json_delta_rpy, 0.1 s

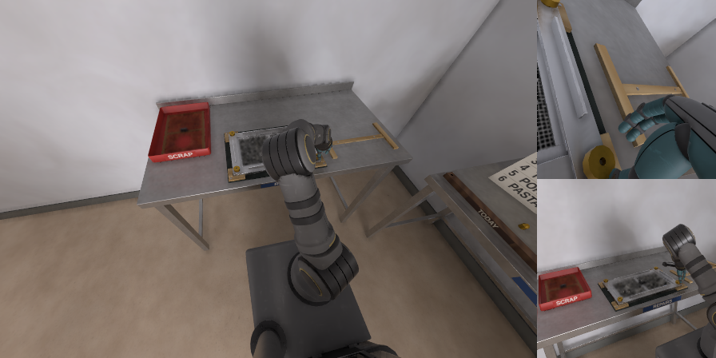R 511 -204 36, 0 0 -100, 54 -84 0, 38, tips 6 19 103, 20 69 105, 6 69 105. Base. Head -12 54. Camera 11 143 630, 57 -12 -81, -20 -98 0

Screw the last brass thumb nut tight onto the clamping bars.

{"arm": {"position": {"x": -0.2, "y": 1.6, "z": -0.2}, "grip": 0.63, "thumb": {"thumb_x": 0.7, "thumb_y": -2.6, "thumb_z": 0.2}}}
